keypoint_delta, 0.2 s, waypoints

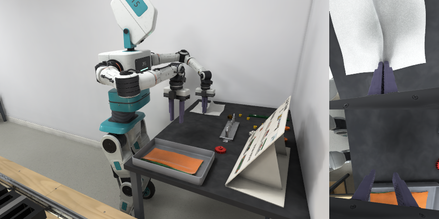R 51 412 950, 0 100 -1, 79 0 -61, 46. L 272 521 1340, 0 100 1, 89 0 -46, 2. Base. Camera 538, -1 35 94, 100 3 0

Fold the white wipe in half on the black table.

R500500500 L484500467495500501503500497 B500500500
